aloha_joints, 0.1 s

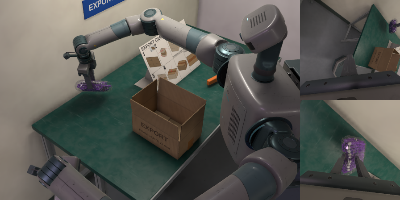R joints 91 59 -107 70 -94 80 28, 632 -623 151, -6 -19 -98, -28 -94 20, 42. L joints 99 37 -102 89 121 -67 33, 646 114 289, -10 -46 -88, -18 -86 47, 0. Torso joints 742. Base. Camera 501 791 1204, -9 -76 -64, -99 12 0
[1.734, 0.650, -1.776, 1.552, 2.112, -1.172, 0.570, 0.00, 1.592, 1.038, -1.876, 1.217, -1.645, 1.397, 0.492, 0.33, 0.742, 0.000, 0.000, 0.000]

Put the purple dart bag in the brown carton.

[1.734, 0.650, -1.776, 1.554, 2.111, -1.170, 0.571, 0.00, 1.710, 1.067, -1.853, 1.325, -1.661, 1.519, 0.392, 0.31, 0.742, 0.000, 0.000, 0.001]
